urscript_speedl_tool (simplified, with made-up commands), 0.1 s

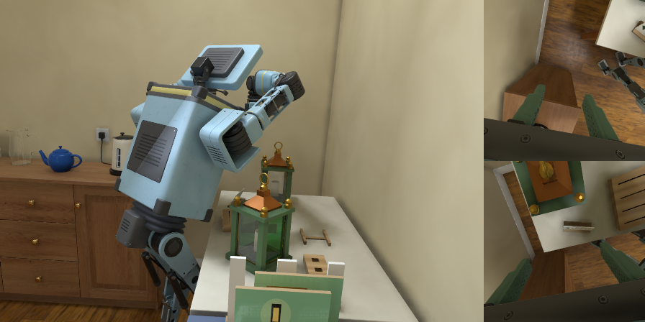R 66 241 1699, 0 100 0, -5 0 -100, 100. L -167 232 1981, 0 100 0, 0 0 -100, 55. Base. Camera 622, 1 24 97, 100 -5 0

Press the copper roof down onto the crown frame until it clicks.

halt
